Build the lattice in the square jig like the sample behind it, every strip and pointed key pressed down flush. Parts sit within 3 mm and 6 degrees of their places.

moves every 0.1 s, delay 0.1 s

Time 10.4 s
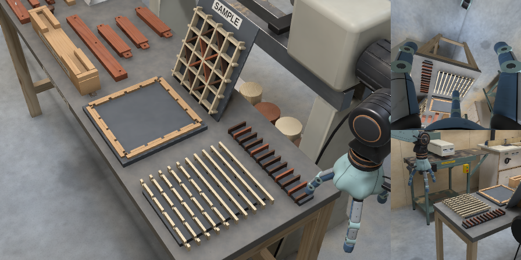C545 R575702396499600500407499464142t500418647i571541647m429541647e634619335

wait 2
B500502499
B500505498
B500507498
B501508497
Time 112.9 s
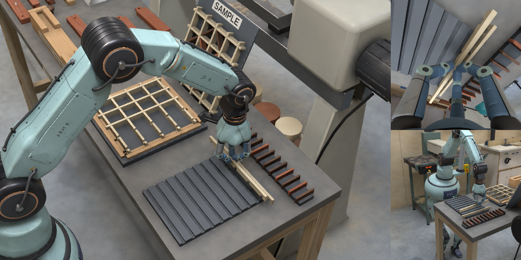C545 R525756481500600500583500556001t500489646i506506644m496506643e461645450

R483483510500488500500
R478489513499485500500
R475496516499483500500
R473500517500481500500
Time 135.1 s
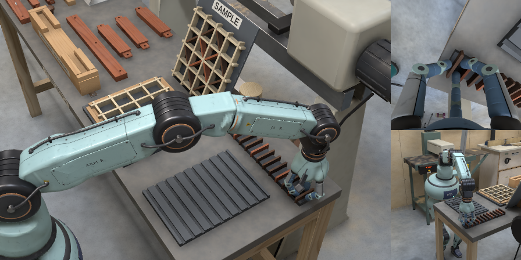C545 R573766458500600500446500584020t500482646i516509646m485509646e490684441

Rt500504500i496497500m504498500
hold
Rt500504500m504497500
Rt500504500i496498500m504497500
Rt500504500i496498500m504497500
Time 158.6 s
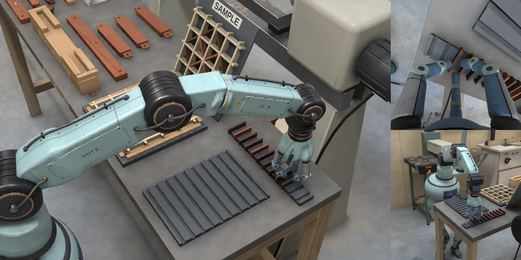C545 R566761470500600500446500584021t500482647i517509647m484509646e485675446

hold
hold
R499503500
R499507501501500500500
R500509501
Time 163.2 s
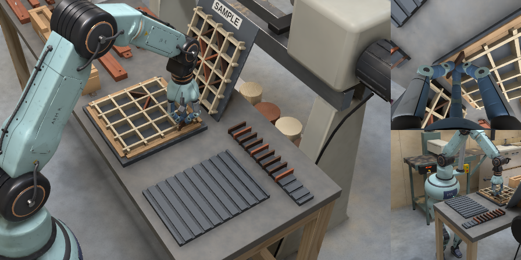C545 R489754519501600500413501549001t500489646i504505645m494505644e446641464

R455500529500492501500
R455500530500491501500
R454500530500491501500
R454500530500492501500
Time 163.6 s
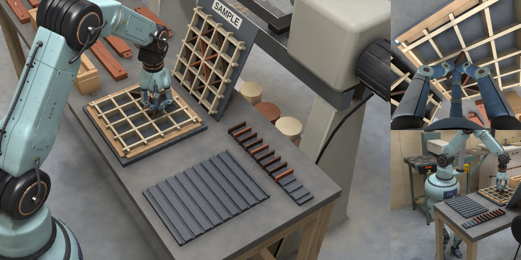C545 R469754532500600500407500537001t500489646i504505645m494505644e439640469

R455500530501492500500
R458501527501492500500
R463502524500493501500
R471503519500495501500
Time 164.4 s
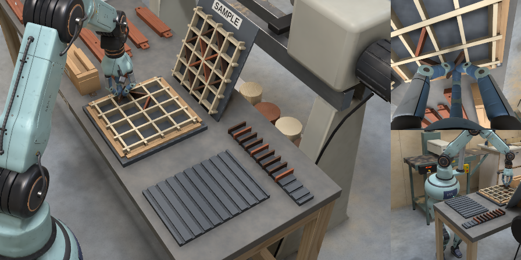C545 R442757549500600500402500521001t500489646i504505645m494505644e428644480

R500503500500500501500
R500502500
hold
hold
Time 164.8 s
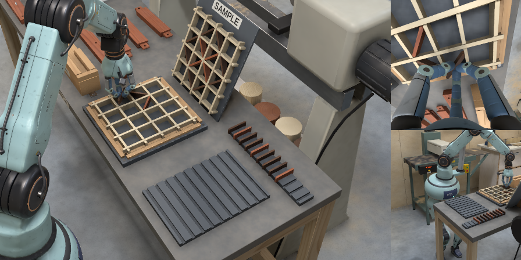C545 R441758549499600500402499521001t500489646i504505645m494505644e428644480

hold
R500501500501500499500
R500502499503499498500
R499502499503499497500
R499503500
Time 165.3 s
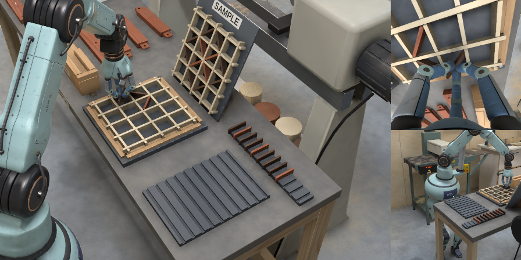C545 R441759549502600503402501521001t500489646i504505645m494505644e427643479

R500505500
R501506500
R500506500
R500506500
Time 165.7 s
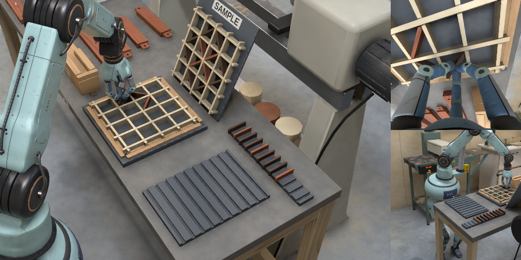C545 R442761549503600503402502521001t500489646i504505645m494505644e427644480

R500505500
R500505500
R500505500
R500505500
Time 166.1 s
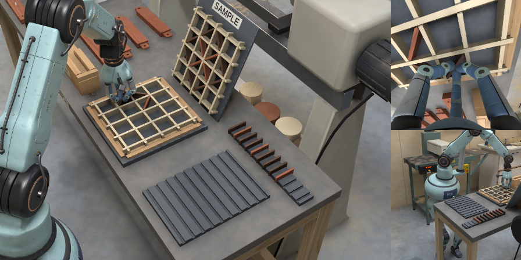C545 R442763549503600503402502521001t500489646i504505645m494505644e428645481

R500503500
hold
hold
Rt500514492i485490488m515490489
Rt500501500i499500500m501500500
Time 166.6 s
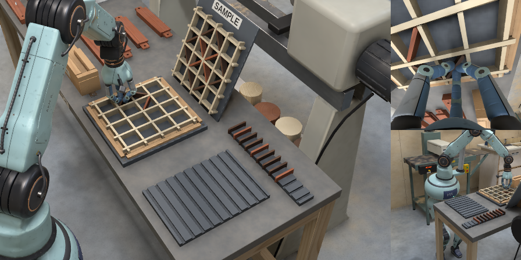C545 R442764549502600504402502521001t500489646i504505645m494505644e428645482

Rt500498500i502501500m498501500
Rt500496500i503502500m497502500
Rt500494499i508504500m494503500
Rt500494499i511504501m492503502
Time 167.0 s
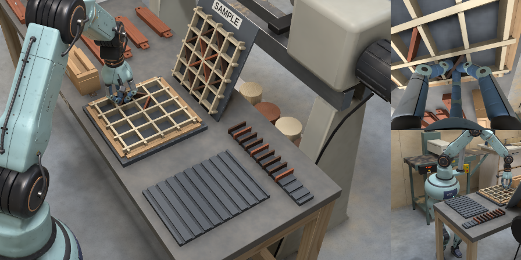C545 R442763549502600504402502521006t500484647i506506645m493506644e428645482

Rt500497500i513505502m490504503
Ri514505503m489504504
Rt500501500i514505504m488505504
R499502500t500501500i514506505m487505505
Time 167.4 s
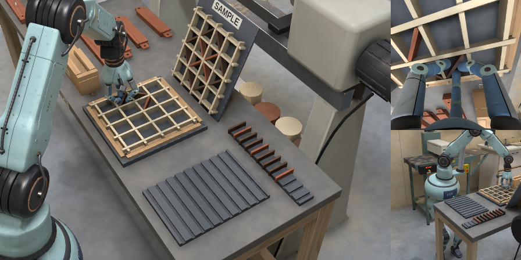C545 R442763549502600504402502521013t500481646i510507643m490507644e428645481

R499501500i514506505m487506505
R498498500i514506506m487506505
R499495499i514507505m487506504
R501491498i512507505m489506504
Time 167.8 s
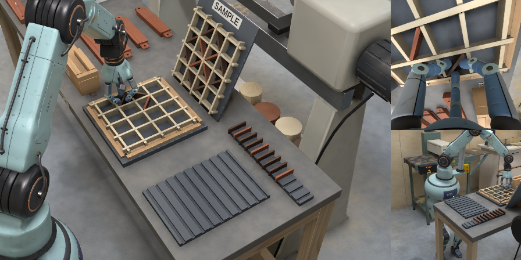C545 R442762549502600504402502521020t500482646i517508646m484508646e428645481

R507488495500502500500m491506503
R515487490500503500500i506504503m498503501
R525490485499505500500i495498499m506498498
R534494480499507500500i490496497m508496498
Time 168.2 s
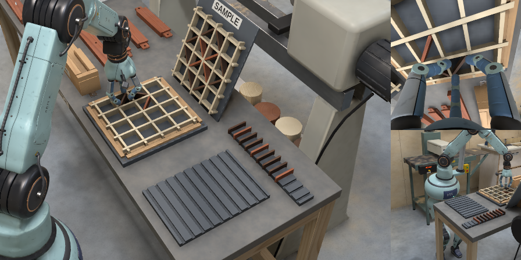C545 R447757546502600503403502524035t500482646i527514650m476513649e429642478

R540498476500507500500m507496498
R543500473500508500500i494497498
R544500472499508500500
R544500473499508500500
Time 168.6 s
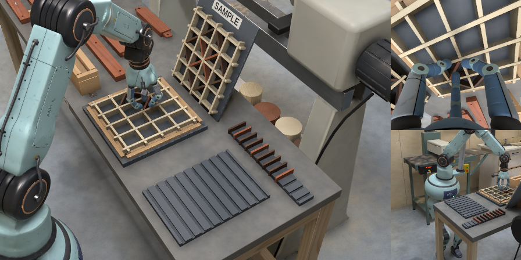C545 R464756535502600503406501535022t500482646i517510647m483509647e435640472

R544500473500509500500
R544500473500509500500
R544500473499508500500
R544500473499508500500
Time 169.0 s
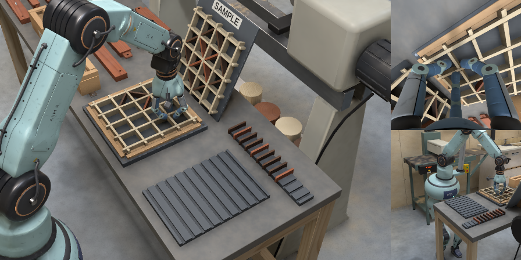C545 R484756523502600502412500547021t500482647i516509647m484509647e442640466

R544500473499508500500
R544500472499508500500
R544500472500509500500
R544500473500509500500
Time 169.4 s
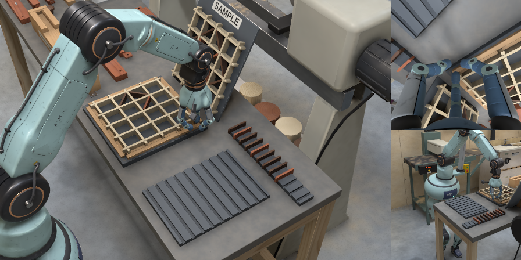C545 R504756511501600501418500558021t500482646i516509647m484509647e450643462

R543500473499508500500
R544500473499508499500
R544500473499508499500
R544500473500508500500
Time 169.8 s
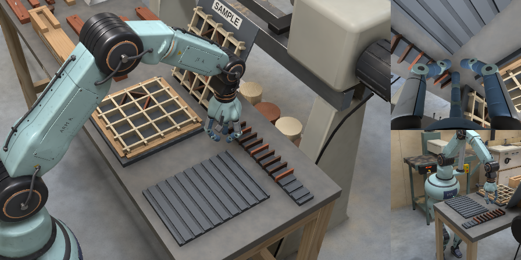C545 R523756500501600501426500568021t500482646i516509647m484509647e460648458

R544500473500509500500
R544501472500509500500
R543501473500508500500
R542502474499508500500
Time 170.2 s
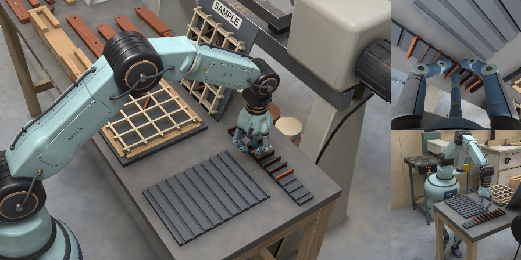C545 R545756486500600501437499578021t500482646i516509647m484509647e473658453

R538504477499507499500
R533507480500506499500
R525508485500505500500
R516508490500503500500
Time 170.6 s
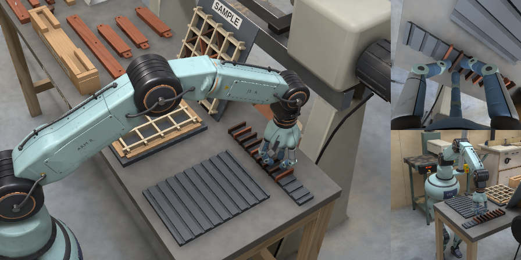C545 R560758477500600500444500583021t500482646i516509647m484509647e482670450

R509507495
R503505498
R501503500
R500501500
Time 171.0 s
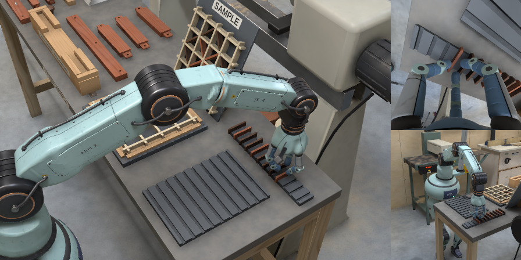C545 R562761476500600500445500584021t500482646i516509647m484509647e483673449

hold
hold
R500503500500501500500
R500507500
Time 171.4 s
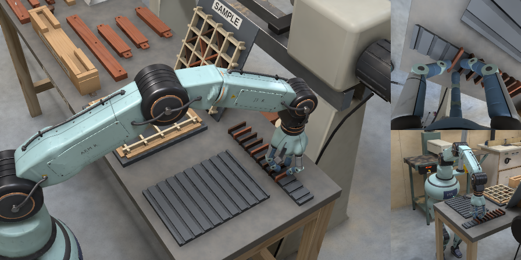C545 R562761476500600500445500584021t500482646i516509647m484509647e483673449

R499510500
R499510501
R500508501
R500505500
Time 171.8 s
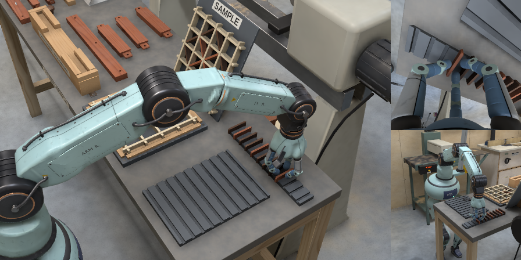C545 R562765476500600500446500584021t500482646i516509647m484509647e484674450

R500502499
hold
R500500500
hold
Rt500505500i495497500m505497500
hold
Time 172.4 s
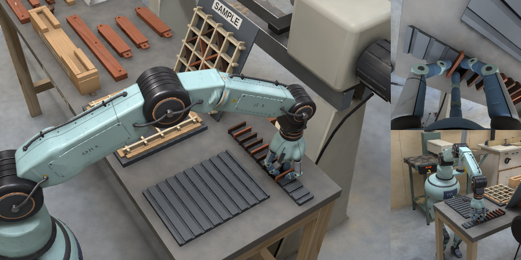C545 R562766476500600500446500584021t500482646i516509647m484509647e484675450

Rt500505500i495497500m505497500
Rt500505500i495497500m505497500
Rt500500499i495497500m505497500
Rt500499499i495497499m501500499
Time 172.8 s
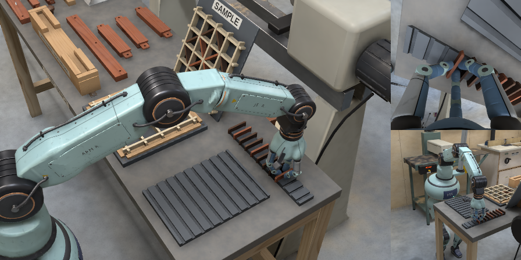C545 R562766476500600500446500584010t500487647i511506647m489506647e484675450

Ri494496499
Rt500508497i492495495m508495495
Rt500518491i482489486m521487486
Rt500526485i474483475m530482476
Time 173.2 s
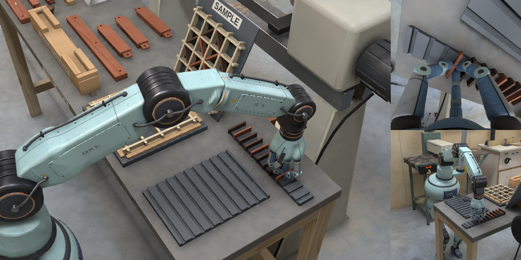C545 R562766476500600500446500584005t500486646i505504647m491505646e484675450

Rt500527483i471482472m530482473
R500496500
R500490500
R500484500
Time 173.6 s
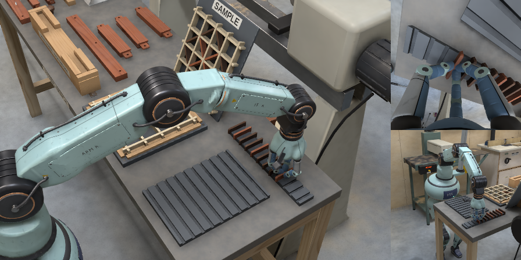C545 R562765476500600500446500584000t500488646i505504645m495504645e484675450

R498481501
R493481504500501500500
R487482508500503500500
R477488513500505500500
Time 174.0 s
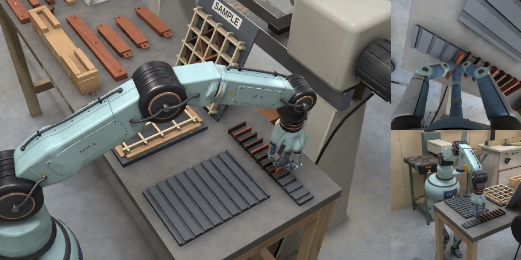C545 R561758477500600500447500584000t500488646i505504645m495504645e482670449

R468494518500507500500
R461498523500508500500
R457499525500508500500
R455500525500509501500
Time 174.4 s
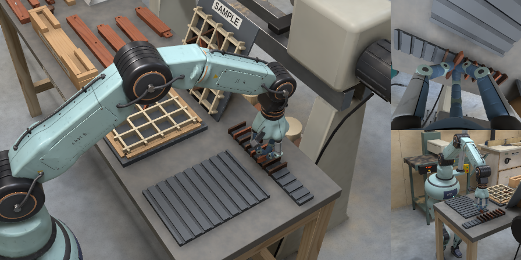C545 R545754485501600500457500590000t500488646i505504645m495504645e470656453

R455500525500509501500
R455500525500509500500
R454500526500509500500
R455500526500509501500
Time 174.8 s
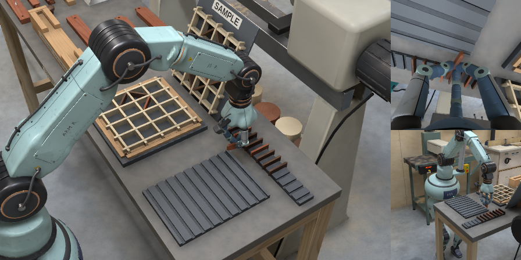C545 R527754495501600500468500595000t500488646i505504645m495504645e462649456

R456500526500509501500
R455500526500509501500
R454500526501509501500
R455500525501509501500
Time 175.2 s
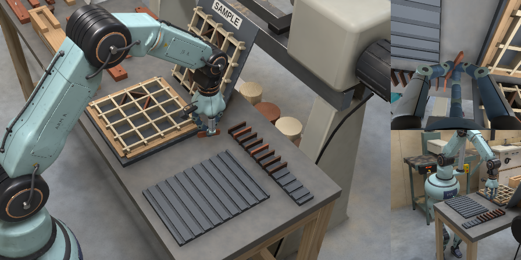C545 R507754507500600500481500598000t500488646i505504645m495504645e453643460

R455500525500509500500
R455500526500509500500
R456499526500509501500
R456500525500509501500
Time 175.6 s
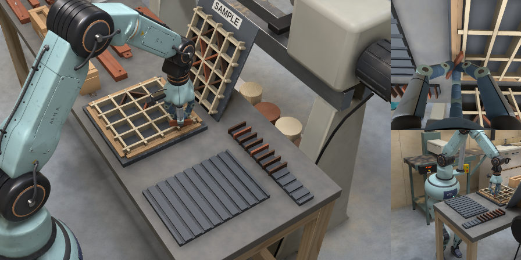C545 R487754518501600500495500600000t500488646i505504645m495504645e444639463

R455501525501510501500
R454500526501510501500
R457500525500509500500
R461501522500507500500
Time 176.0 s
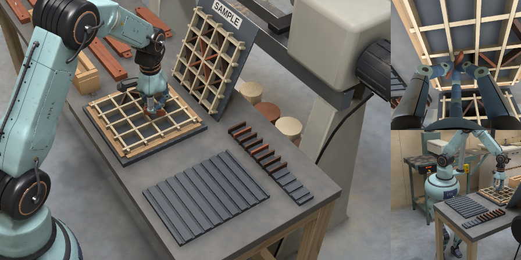C545 R467754529500600500510500600000t500488646i505504645m495504645e437638467

R468503519501506501500
R477504514501505501500
R484505509500504500500
R492506505
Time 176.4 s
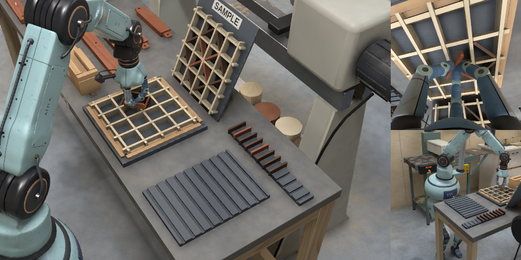C545 R452755537500600500520500598000t500488646i505504645m495504645e432639472

R497506502
R499504500501500501500
R500503500
hold
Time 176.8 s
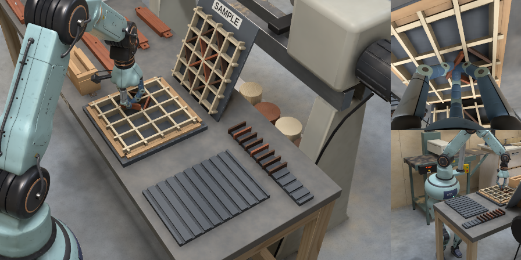C545 R450758538500600500521500598000t500488646i505504645m495504645e431640474

hold
hold
R500500500499500500500
R500502500498500501500
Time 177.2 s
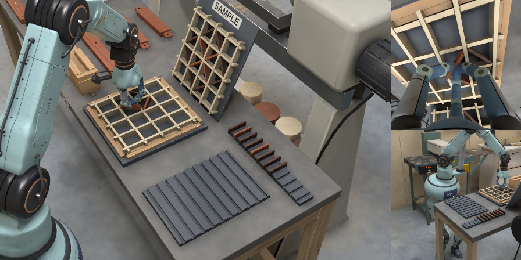C545 R450758538500600501521500598000t500488646i505504645m495504645e431640474

R500503501497501501500
R501504500
R500505500500500500500
R500505500
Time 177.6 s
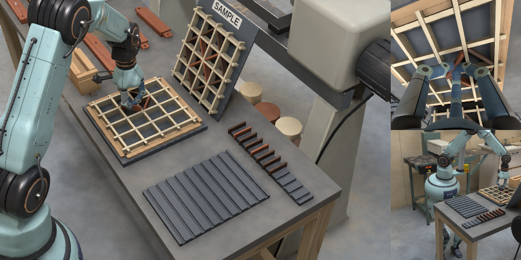C545 R450760538499600498522503597000t500488646i505504645m495504645e432642476

R500506500
R500506500
R500505500
R500504500
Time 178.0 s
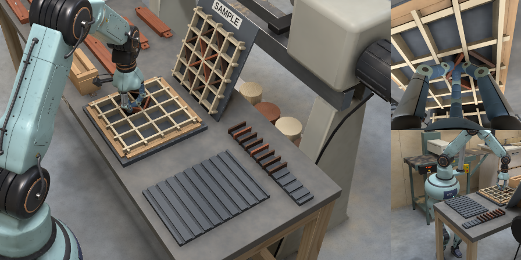C545 R450762538499600498522502598000t500488646i505504645m495504645e432643476

R500504500
R500504500
R500503500
R500502500
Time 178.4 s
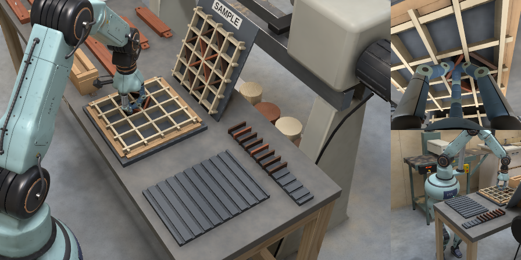C545 R450764538499600498522502597000t500488646i505504645m495504645e432643477

hold
hold
R500500500
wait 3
Rt500516491i481488485m519488486
R500501500t500503499i496498498m504498498
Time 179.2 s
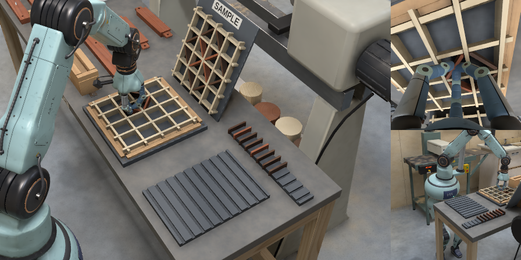C545 R450763538499600498522502598000t500488646i505504645m495504645e432643477

Rt500498500i502501500m498501500
Rt500497500i504502500m496502500
Rt500495499i509505500m492504500
Rt500494500i511505501m490504502
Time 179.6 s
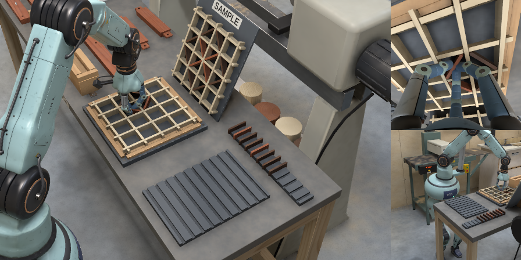C545 R450763538499600498522502598005t500484646i506505645m493505644e432643477

Rt500496500i513506502m489505503
Rt500500501i513506503m488505503
Rt500502500i513506504m487506504
Ri513507505m487506505
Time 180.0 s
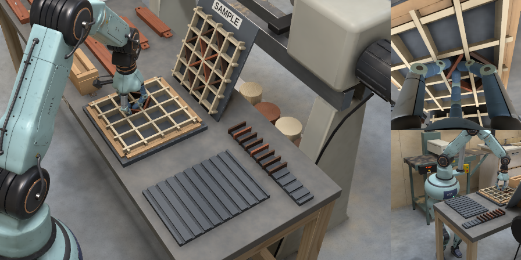C545 R450763538499600498522502598013t500481647i511506643m489506643e432643477

R501501501
R501499501i513508506m487507506
R501496501i512508506m487507505
R503492501i511508505m488507505
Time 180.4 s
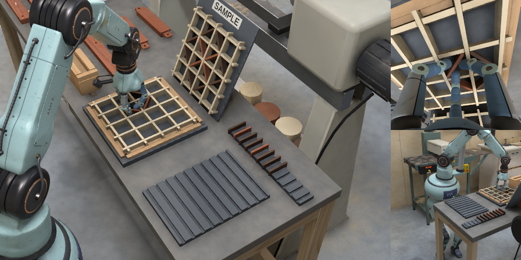C545 R450762538499600498522502598017t500482646i515507645m486507645e432643476

R507489498500498500500
R515487493500496500500m492506503
R525490487500495500500i496498499m501500499
R535493482500493500500i492495497m507496497
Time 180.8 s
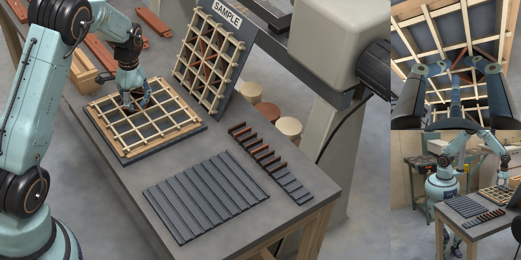C545 R454758537499600498519502598034t500482646i525515650m475514650e433641474

R542497478500491500500i492495497m508496497
R546499476500491500500m506497498
R547499475500490500500
R546500474500490499500
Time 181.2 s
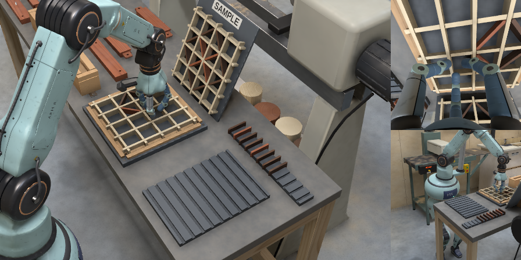C545 R474756526499600498505502600022t500482646i517510647m483510647e441640467

R546500475500490499500
R547500475500490499500
R548500475500490499500
R547500475500490500500
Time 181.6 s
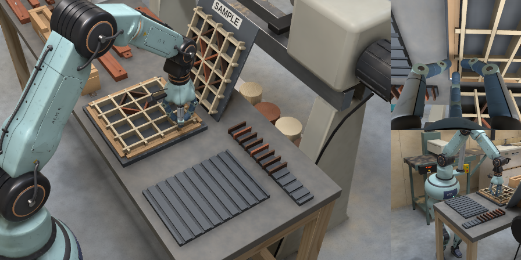C545 R492756517499600499491501600021t500482646i517510647m484509646e447642464

R547500475500490500500
R547501474500490499500
R547500474500490499500
R546500475500490499500
